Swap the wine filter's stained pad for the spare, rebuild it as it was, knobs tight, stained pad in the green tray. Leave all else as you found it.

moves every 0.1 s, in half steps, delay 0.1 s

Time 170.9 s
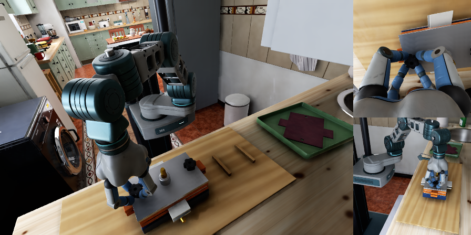C536 R466598309500600500583500444024t500476656i525500656m500520656r476500657e488533378

R498504499500616500500i467497480m497470480r537497476
R498504499500614500500t499523488i467497481m497470481r537497477e500510500
R498504499500614500500t499523488i467497481m497470481r537497477
R500504500500614500500t499522488i468497481m497470481r537497476
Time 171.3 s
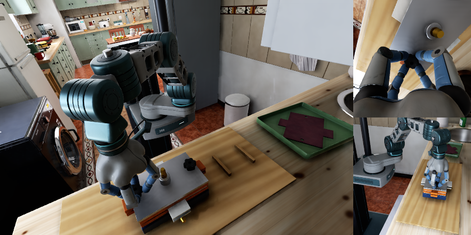C536 R466598309500600500514500401024t500476656i525500656m500520656r476500657e488533377

R500504500500616500500t499522488i468496481m497470481r537497476
R500504500500616500500t499522488i468496481m496470481r537496477
R500504500500614500500t499523488i468496481m496470481r537496477
R500504500500614500500t499523488i468496481m496470481r537496477e502504501
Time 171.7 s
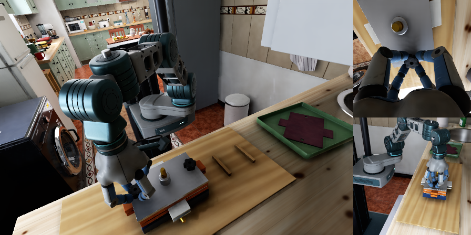C536 R465598309500600500435500424024t500477656i525500656m500520656r476500657e487533377

R500504500500614500500t499522488i468496481m496470481r537496476
R500504500500614500500t499522488i468496481m496470481r537496476
R501504498500616500500t499523488i468496481m496471481r537496476
R501504498500616500500t499523488i468496481m496471481r537496476e503508497
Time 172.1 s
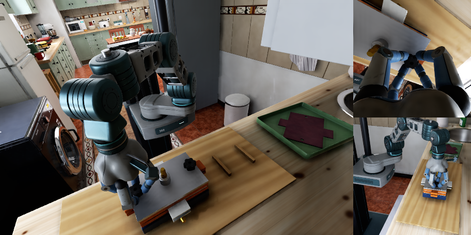C536 R465598309500600500400500496024t500477656i525500656m500520656r476500657e488533378

R501504498500614500500i468496481m496471481r537496476
R501504498500614500500i468496481m496471481r537496476
R501504498501616498500t499523487i468496481m496471481r537496476
R501500498501616498500t499523487i468496481m496471481r537496476
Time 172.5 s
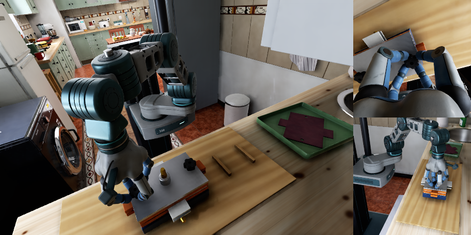C536 R465598310500600500431500572024t500477656i525500656m500520656r476500657e488533378

R501496498500608500500i468496481m496471481r537496476
R501496498500568500500i468496481m496471481r537496476
R500496497500526500500t499523487i468496481m496471481r538496476
Rt499523488i468496482m496471482r538496476
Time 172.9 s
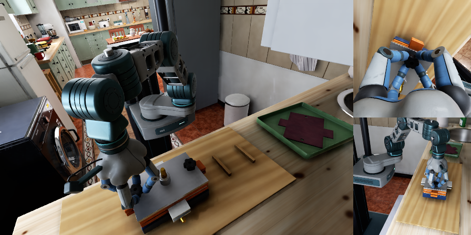C536 R466598310500600500494500600024t500477656i525500656m500520656r476500657e488532378

R498496499t499523487i468496481m496471481r537496476
Rt499518491i475497487m497477487r529497484
R498498499498498499500t500506497i491499496m499492496r511499495
R498498499498494499500t500499500i501500500m500501500r499500500
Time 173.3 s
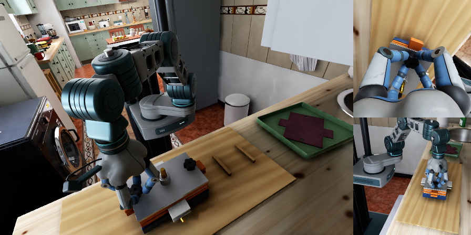C536 R466598310500600501496499600025t500477656i525500656m500520656r476500657e488532378

R498498499500480500500t500497500i503500500m500503500r497500500
R498498499500460500500t500495500i505500500m500505500r495500500e500506497
R500500497500428500500
R498500499500402500500t500498500i502500500
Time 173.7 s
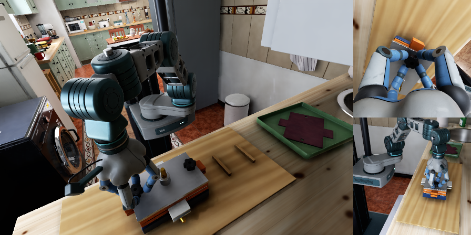C536 R466598310500600500481500598032t500473656i528500657m500524657r472500658e488533378

R501502498500390500500i499500500e501502498
R501500498500386500500t500501500i499500500m500500499
R500500500500386500500m500499499
R500500500500386500500m500503500r499500500e500502500
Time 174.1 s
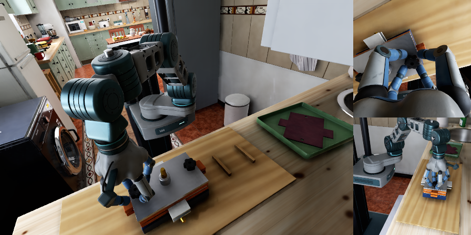C536 R466598309500600500418500557037t500471656i529500657m500527657r470500658e488533378

R500500500500386500500t500498501i501500501m500504501
R500500500500386500500
R500500500500386500500
R500500500501386498500t500499500i501500500m500502500e498506499
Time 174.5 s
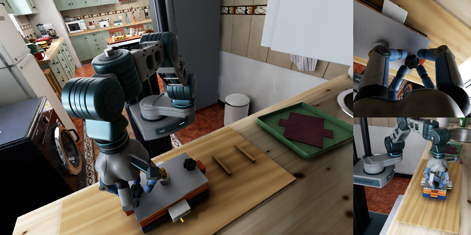C536 R466598309500600500403500476040t500470657i530500657m500529657r469500658e488533378

R500500500501388498500t500499500
R500500500500388500500m500501500
R498500499500386500500
R500500500500386500500
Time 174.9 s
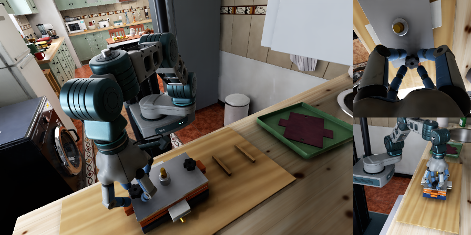C536 R466598309500600500444500417043t500469657i531500657m500531657r469500658e488533378

R500500500500386500500
R500500500499386502500
R500500500499388502500
R502500501502388501500
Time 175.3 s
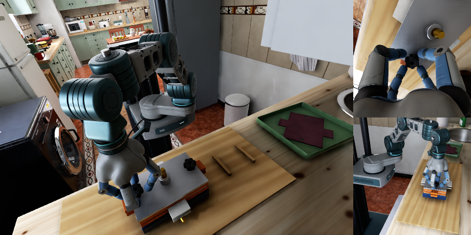C536 R466598309500600500535500406043t500469657i531500657m500531657r469500658e488533378

R500500500502386501500e504502498
R500500500500386500500
R500500500500386500500
R500500500500386500500e501504498
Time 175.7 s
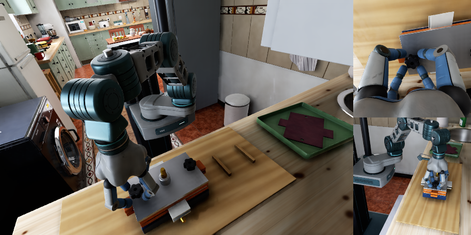C536 R466598309500600500593500464043t500469657i531500657m500531657r469500658e488533378

R500500500500386500500
R500498500500388500500
R500500500500388500500
R500502500500394500500
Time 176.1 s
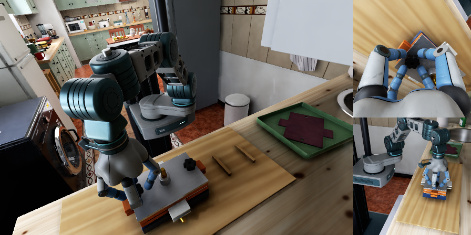C536 R466598309500600500589500545043t500469657i531500657m500531657r469500658e488533378

R500500500499432502500
hold
R500500500500496500500
R500500500
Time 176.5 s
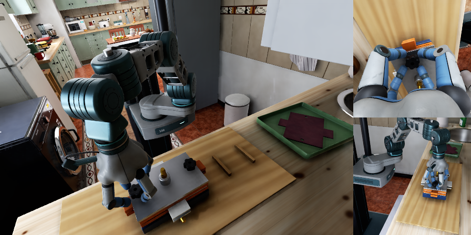C536 R466598309500600500556500583043t500469657i531500657m500531657r469500658e488532378

hold
Rt500504500i495500500m500496500r506500500
R500500500500502500500
Rt500504500i495500500m500496500r506500500
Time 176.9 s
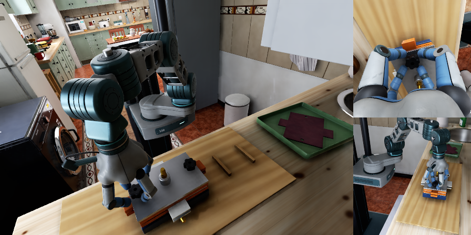C536 R466598309500600500555500583042t500470657i530500657m500531657r470500658e488532378

R500500500500502500500t500504500i495500500m500496500r506500499
R500500500500506500500t500504500i495500500m500496500r506500499
R500500500500522500500t500499500i499500500m500499500r502500499
R500500500500546500500t500508496i486500493m500486494r515500493
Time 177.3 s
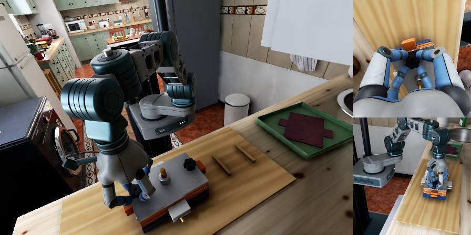C536 R466598309500600500557500582034t500474658i526500658m500527658r475500658e488532378

R500500500500576500500t500517491i473500485m500473486r528500485e502506501
R500500500500600500500t500524487i464500477m500465478r536500477
R500500500500610500500t500522488
R500498500500612500500i466500478
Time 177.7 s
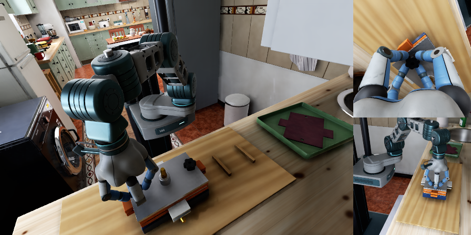C536 R466598309500600500590500543030t500476656i524500657m500525657r478500657e488533378

R502498501500612500500
R502498501500614500500e500504497
R502498501500614500500
R502498501500612500500
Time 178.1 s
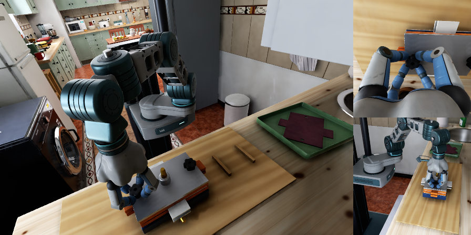C536 R466598309500600500592500462030t500476656i523500657m500525657r478500657e488533378

R502498501500612500500
R501498498500612500500
R501498498500612500500
R501498498500612500500
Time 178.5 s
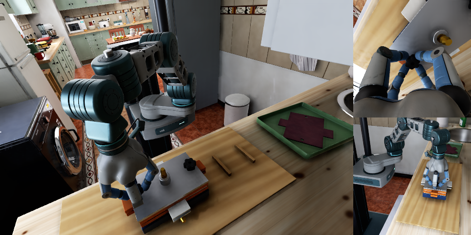C536 R465598309500600500534500406030t500476656i523500657m500524657r478500657e488533378

R501498498500612500500e500506500
R501498498500612500500
R501498498498614499500
R501498498498614499500
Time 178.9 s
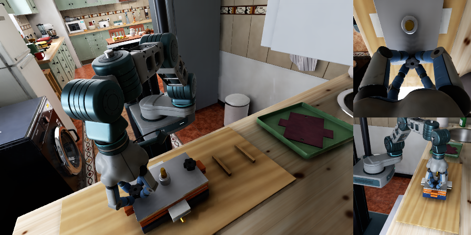C536 R466598309500600501453500412030t500476656i523500657m500525657r478500657e488533378

R501498498500612500500e500504497
R500498497500612500500
R500498497499612502500
R500498497499612502500
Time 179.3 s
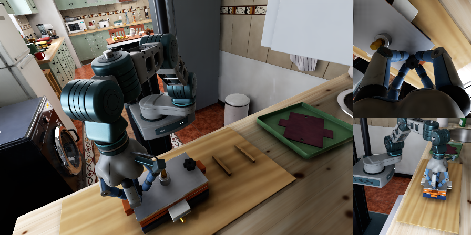C536 R466598310500600501403500476030t500476656i523500657m500525657r478500657e488534378

R500498497500612500500
R500498497498614499500
R498498499497614500500
R498498499499612502500
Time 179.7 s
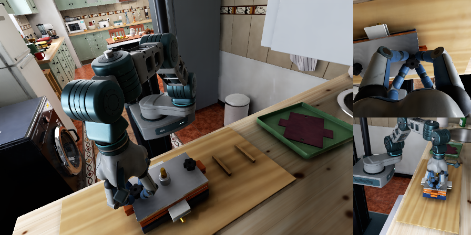C536 R466598309500600501417500556030t500476656i523500657m500525657r478500657e488533378

R498498499500612500500
R498498499500606500500e500506500
R498498499500568500500
hold
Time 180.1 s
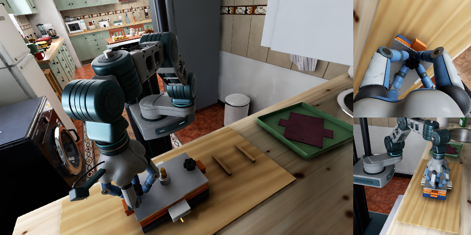C536 R466598309500600500483500599030t500476656i523500657m500525657r478500657e488533378

hold
hold
Rt500511495i482500491m500482491r518500491
R500498500500496500500t500501500i501500500m500501500r499500500
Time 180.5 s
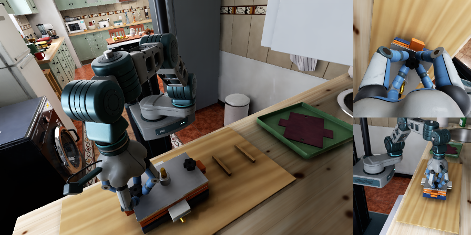C536 R466598309500600501494499600030t500476656i523500657m500525657r478500657e488534378

R500498500500480500500t500498500i502500500m500502500r498500500
R499498502500458500500t500496500i504500500m500504500r496500500
R499498502500428500500
R500500500498400499500e499502502
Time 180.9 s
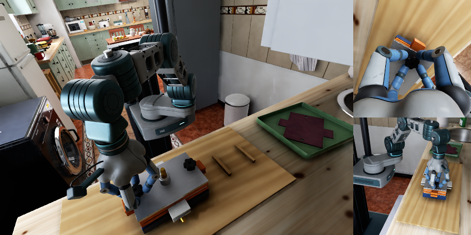C536 R466598309500600500472500596037t500472656i526500657m500528657r475500657e488533378

R501500498498388499500
R500500500500386500500t500501500
R500500500500384500500
R500500500500384500500
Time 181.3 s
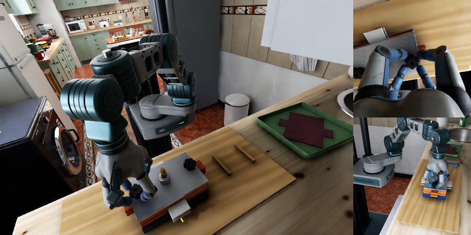C536 R466598309500600500416500555039t500472656i528500657m500530657r473500657e488533378

R499500502500384500500t500499500i502500500r497500500
R500500500500384500500t500497501i503500500m500501500r496500500
R500500500500386500500e501504498
R500500500500386500500
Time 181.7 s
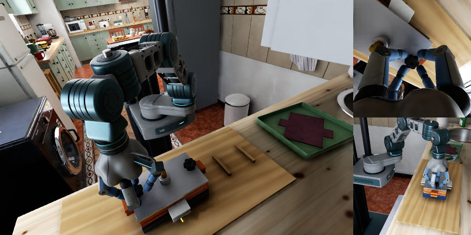C536 R466598309500600500408500462040t500471657i530500657m500530657r470500657e488533378

R500500500500384500500m500501500
R498500499500384500500t500499500
R500500500500386500500
R502500501500386500500
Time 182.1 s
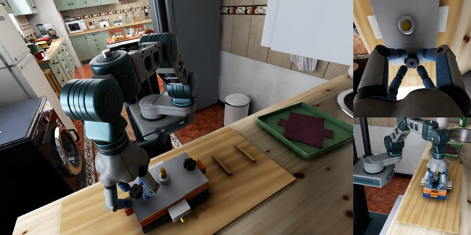C536 R466598309500600500468500405043t500469657i531500657m500531657r469500657e488533378

R500500500500384500500
R500500500500384500500
R500500500500386500500
R500500500499386502500
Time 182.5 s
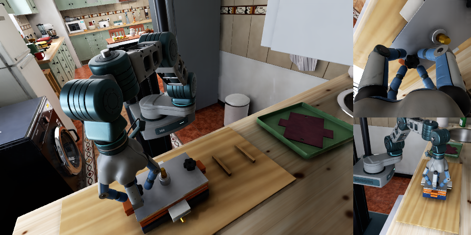C536 R466598309501600500551500414043t500469657i531500657m500531657r469500657e487533378

R500500500499384502500e504508498
R500500500502384501500
R500500500502386501500
R500500500500386500500
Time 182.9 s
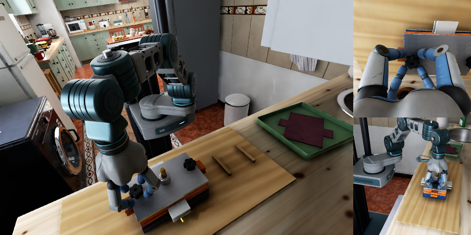C536 R466598309500600500598500482043t500469657i531500657m500531657r469500657e488534378

R500498500500384500500
R500498500500384500500e503502503
R500500500500386500500
R500500500500394500500
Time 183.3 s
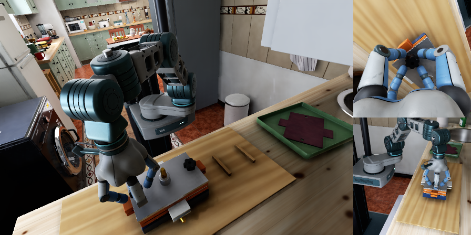C536 R466598309500600500578500562043t500469657i531500657m500531657r469500657e488533378

R500500500500432500500
R500500500500474500500
R500500500
hold
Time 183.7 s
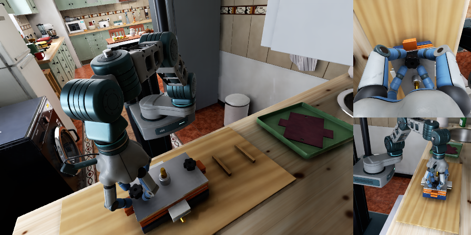C536 R466598309500600500547500588043t500469657i531500657m500531657r469500657e488533378

Rt500504500i496500500m500496500r505500500
R500500500500502500500
hold
R500500500500502500500t500504500i496500500m500496500r505500500
R500500500500506500500t500504500r505500500
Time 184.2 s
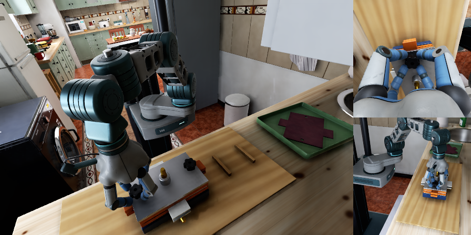C536 R466598309500600500548500588036t500473657i527500657m500527657r473500657e488533378

R500500500500522500500t500504500i496500500m500496500r500500501
R500502500500546500500t500503499i495500498m500495498r506500497e502508501
R500502500500580500500t500512494i481500491m500481491r521500490
R500502500500606500500t500520489i469500482m500469482r533500481
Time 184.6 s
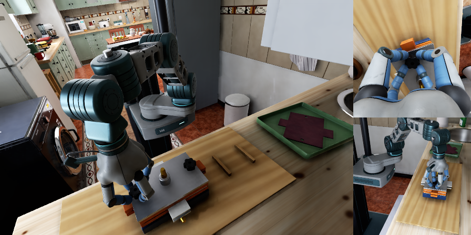C536 R466598309500600500568500573031t500475657i526500657m500526657r475500658e488533378

R500500500500618500500t500522488i466500479m500466479r536500478
R500500500500620500500t500521488e500500503
R500500500500620500500r534500478
R500498500500622500500e502504501
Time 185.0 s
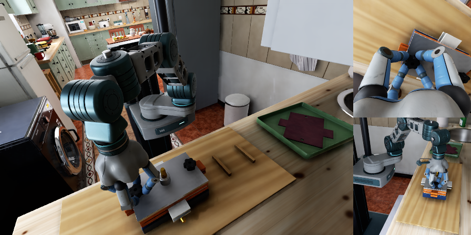C536 R466598309500600500600500496028t500477656i524500656m500524656r477500657e488533378

R500498500500622500500
R503498500500620500500
R501498498500620500500e503504500
R501498498500620500500
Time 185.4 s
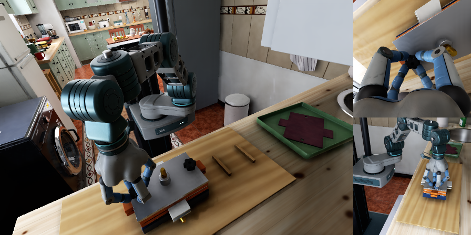C536 R466598309500600500559500420028t500477656i524500656m500524656r477500657e488533378

R501498498500620500500
R501500498500620500500
R501498498500622500500
R501498498500622500500
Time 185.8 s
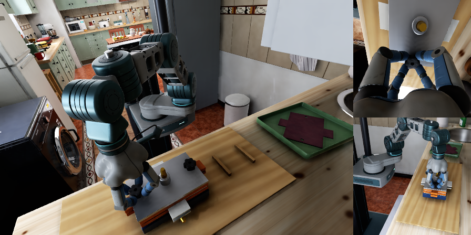C536 R466598309500600500475500403028t500477656i524500656m500524656r477500657e488533378

R501500498500620500500
R501498498500620500500
R500498497498620499500
R500498497498620499500e497506500
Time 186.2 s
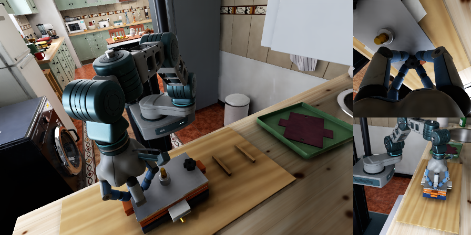C536 R466598309500600500409500459028t500477656i524500656m500524656r477500657e488533378

R500498497500622500500
R500498497500622500500
R498498499500620500500
R498498499497620500500
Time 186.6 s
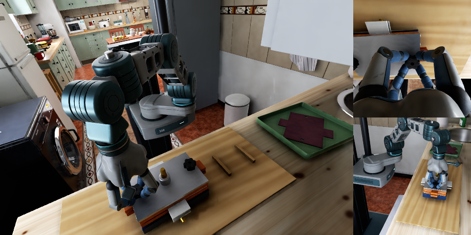C536 R466598309500600501411500546028t500477656i524500656m500524656r477500657e488534378

R498498499497620500500e500504503
R500498500500614500500
R500498500500572500500
R500498500500526500500
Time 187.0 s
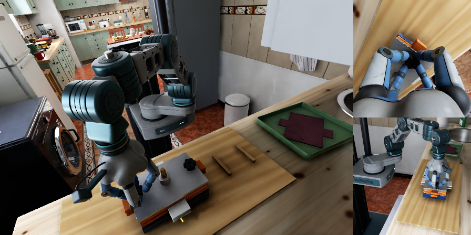C536 R466599309500600501474500596028t500477656i524500656m500524656r477500657e488534378

hold
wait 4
R499496502
hold
hold
